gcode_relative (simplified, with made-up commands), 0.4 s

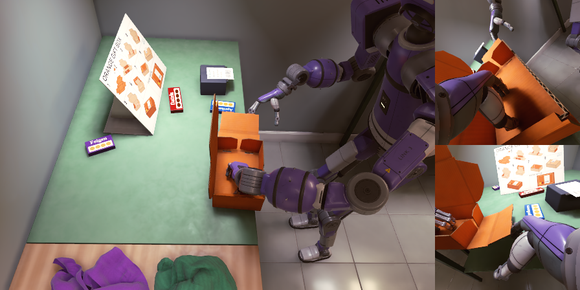R 375 -158 836, 15 66 -73, 93 -34 -12, 82, tips 15 -2 125, 21 95 126, 4 95 125, -13 95 121. L 536 119 818, 22 -6 -97, 16 99 -2, 60, tips 15 -10 124, 21 -84 126, 4 -85 125, -12 -85 122. Base. Camera 729 719 1773, -12 -63 -77, -99 12 6

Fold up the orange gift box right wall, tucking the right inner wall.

T1 G91 G1 X10.5 Y9.4 Z39.3 A-8.4 B0.0 C13.0 S75.9
T1 M100 (thumb) 0.1 -1.6 -0.7
T1 M100 (index) 0.5 0.2 -0.3
T1 M100 (middle) 0.0 0.3 0.0
T2 G91 G1 X0.0 Y0.0 Z0.0 A0.0 B0.0 C0.0 S60.5
